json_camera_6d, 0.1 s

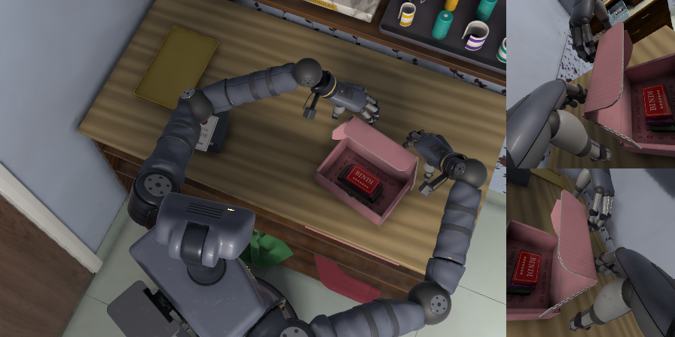R 431 -20 1677, -3 26 97, -46 -86 21, 86, tips 15 -3 125, 21 97 126, 4 99 125, -13 100 121, -28 99 105. L 271 -133 1731, 20 41 89, -96 -11 26, 86, tips 15 2 125, 21 -98 126, 4 -100 126, -13 -99 121, -28 -99 105. Base. Camera 1749, -4 -38 -92
{"right": {"position": [0.431, -0.020, 1.677], "rotation": [-0.886, 0.441, -0.144, -0.463, -0.860, 0.214], "gripper": 0.086, "thumb": [0.015, -0.003, 0.125], "index": [0.021, 0.097, 0.126], "middle": [0.004, 0.099, 0.125], "ring": [-0.013, 0.100, 0.121], "little": [-0.028, 0.099, 0.105]}, "left": {"position": [0.271, -0.133, 1.731], "rotation": [-0.204, 0.905, -0.374, -0.959, -0.107, 0.263], "gripper": 0.086, "thumb": [0.015, 0.002, 0.125], "index": [0.021, -0.098, 0.126], "middle": [0.004, -0.100, 0.126], "ring": [-0.013, -0.099, 0.121], "little": [-0.028, -0.099, 0.105]}, "base": [0.000, 0.000, 0.000]}

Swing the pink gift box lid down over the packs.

{"right": {"position": [0.416, -0.024, 1.685], "rotation": [-0.886, 0.441, -0.145, -0.463, -0.863, 0.200], "gripper": 0.078, "thumb": [0.015, 0.001, 0.125], "index": [0.021, 0.095, 0.126], "middle": [0.004, 0.096, 0.125], "ring": [-0.013, 0.097, 0.121], "little": [-0.028, 0.098, 0.106]}, "left": {"position": [0.282, -0.118, 1.731], "rotation": [-0.199, 0.906, -0.374, -0.959, -0.101, 0.267], "gripper": 0.083, "thumb": [0.015, 0.001, 0.126], "index": [0.021, -0.098, 0.126], "middle": [0.004, -0.098, 0.126], "ring": [-0.013, -0.096, 0.121], "little": [-0.028, -0.098, 0.105]}, "base": [0.000, 0.000, 0.000]}
